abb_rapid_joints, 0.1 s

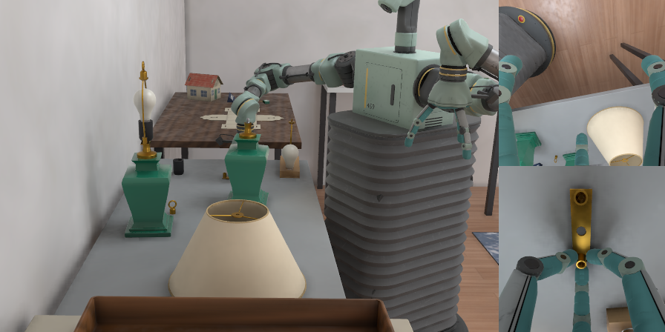R joints 57 73 -76 120 -136 95 0, 364 -372 739, 0 1 -100, -94 -33 0, 13, tips 0 -14 147, 13 7 147, -12 7 147. L joints 122 86 -87 122 -140 162 47, 289 437 1037, 0 0 -100, 22 97 0, 142, tips 0 82 147, 71 -41 147, -71 -41 147. Torso joints 278. Base. Camera 1379 1426 1421, -47 -83 -30, -87 50 1
T_ROB_R: MoveAbsJ [56.8,72.7,-75.7,120.4,-135.9,95.3,0.1], vmax, fine, tool0;
T_ROB_R: g_MoveTo 12.8;
T_ROB_R: Set_thumb [0.0,-14.4,146.7];
T_ROB_R: Set_index [12.8,7.4,147.1];
T_ROB_R: Set_middle [-12.1,7.0,147.1];
T_ROB_L: MoveAbsJ [121.9,85.5,-86.8,122.2,-139.8,161.8,47.1], vmax, fine, tool0;
T_ROB_L: g_MoveTo 142.1;
T_ROB_L: Set_thumb [0.0,82.0,146.6];
T_ROB_L: Set_index [71.1,-41.0,146.5];
T_ROB_L: Set_middle [-71.1,-41.0,146.5];
Set_torso [278.3];
Set_base [0.0,0.0,0.0];

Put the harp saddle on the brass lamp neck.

T_ROB_R: g_MoveTo 0.0;
T_ROB_R: Set_thumb [0.0,-9.5,146.8];
T_ROB_R: Set_index [7.8,4.4,147.1];
T_ROB_R: Set_middle [-7.1,4.0,147.1];
Set_base [-0.2,0.0,0.0];
